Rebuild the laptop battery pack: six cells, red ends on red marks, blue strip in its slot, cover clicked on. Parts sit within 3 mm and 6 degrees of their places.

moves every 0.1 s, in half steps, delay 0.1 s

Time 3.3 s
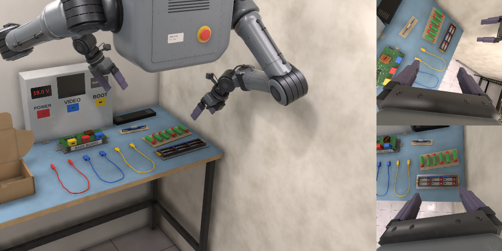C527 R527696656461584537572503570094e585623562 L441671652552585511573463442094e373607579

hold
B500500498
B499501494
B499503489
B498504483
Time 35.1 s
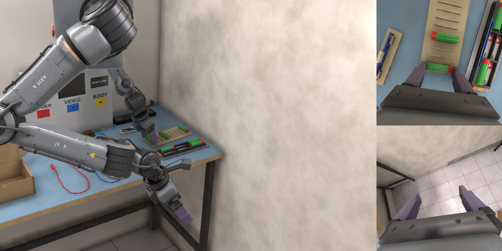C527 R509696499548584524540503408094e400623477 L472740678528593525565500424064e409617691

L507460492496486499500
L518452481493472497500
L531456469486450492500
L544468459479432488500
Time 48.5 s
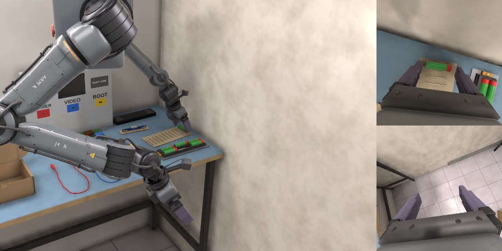C527 R509696499548584524540503408094e400623477 L508739708533590529565500424082e429623690

hold
hold
hold
L500488500
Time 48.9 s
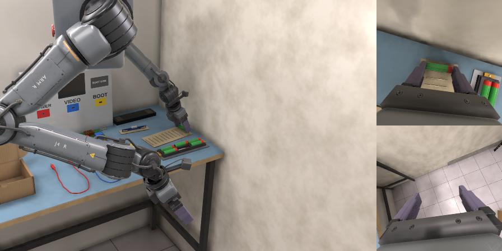C527 R509696499548584524540503408094e400623477 L509740709533590529565500424064e430624689

L501474496500496500500
L501458486496486499490
L502450468489472496500
L503456443480452492500e476502495
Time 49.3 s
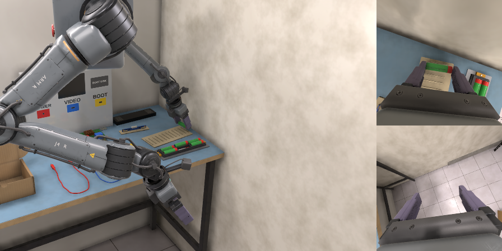C527 R509696499548584524540503408094e400623477 L509733706532590529571498430064e428621691

L506468423475436488500
L506480408471426486500
L507490406469420486500
L505500410471418493500
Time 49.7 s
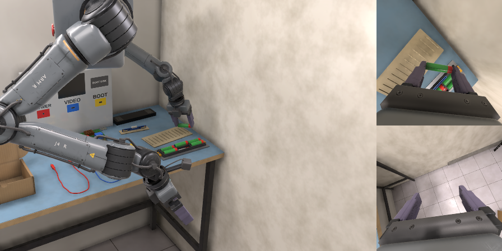C527 R509696499548584524540503408094e400623477 L510726689527593525595480475064e423625687

L503508411474418505500
L502516419480422518500e540586391
L498520428485430528500e561580376
L497522443487448527500e562556396
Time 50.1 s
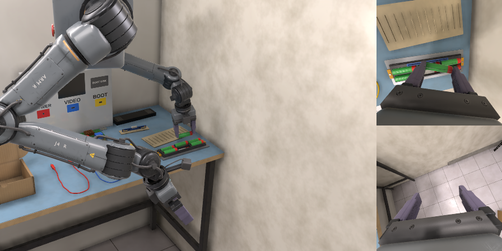C527 R509696499548584524540503408094e400623477 L511729671507598520592486536064e426641670

L496522460492466520500
L497518481497482512500
L500512494
L500506500
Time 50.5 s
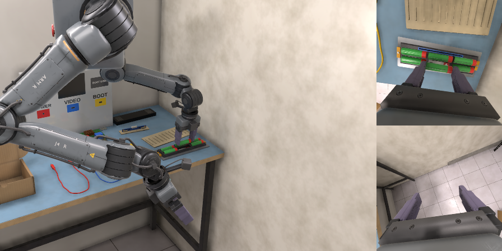C527 R509696499548584524540503408094e400623477 L510733663490599514582500557064e437649654

hold
hold
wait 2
L500506500
L500512500
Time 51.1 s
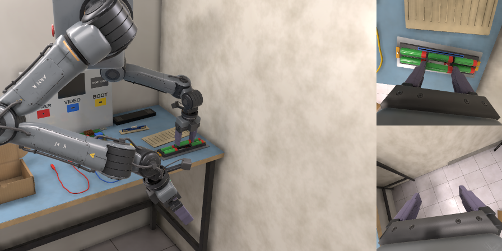C527 R509696499548584524540503408094e400623477 L510733663490599514582500557064e437648654

L499516502
L501516503500500500510
L502512501500500500508
L500506500
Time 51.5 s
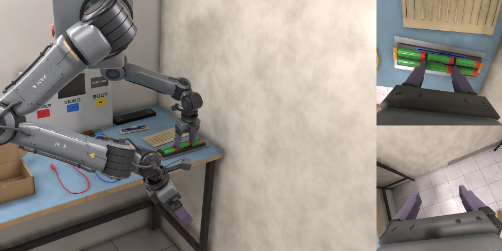C527 R509696499548584524540503408094e400623477 L510737664490599514582500557064e438648655

L500504500
hold
hold
hold
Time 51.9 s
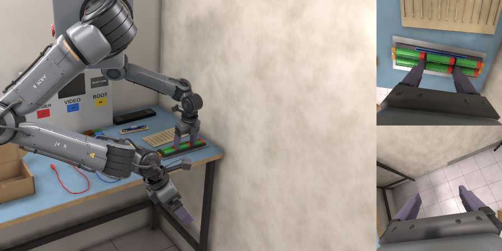C527 R509696499548584524540503408094e400623477 L510738664490598514582500557072e438648656

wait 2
L498496499
L497490501497500497468
L496488505490500494500
L494490510483500489500
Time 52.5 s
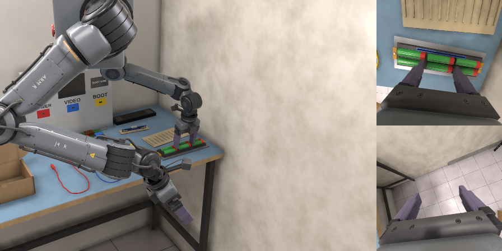C527 R509696499548584524540503408094e400623477 L510736664492599512582500557072e437648655

L493494512482500486500
L492498510485500490500
L497500503491500494500
L500502500
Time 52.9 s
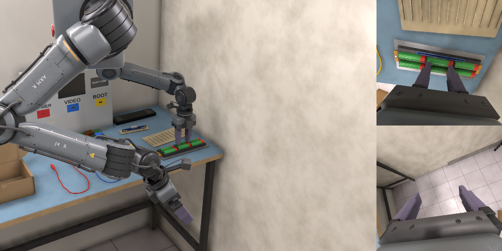C527 R509696499548584524540503408094e400623477 L508735666500600500582500557040e432648656

L500506500
L500510500
L502512501
L502514501
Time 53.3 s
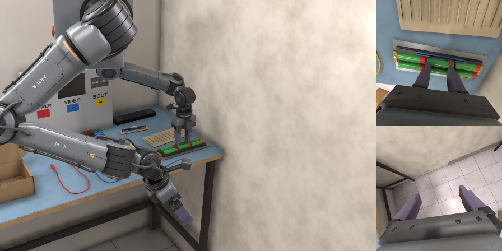C527 R509696499548584524540503408094e400623477 L508737666500600500583500556040e432648656

L500518500
L499518502
L499516502
hold
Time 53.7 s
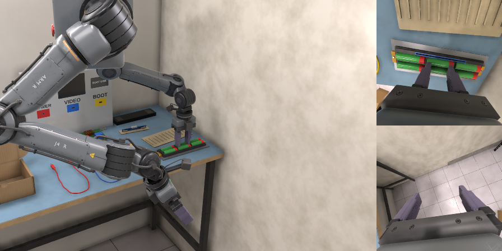C527 R509696499548584524540503408094e400623477 L508738666500600500583500556040e433647657

hold
L500504500
L499490502
L489470511504500495500
L474454522510500491500
L450456541518502486500
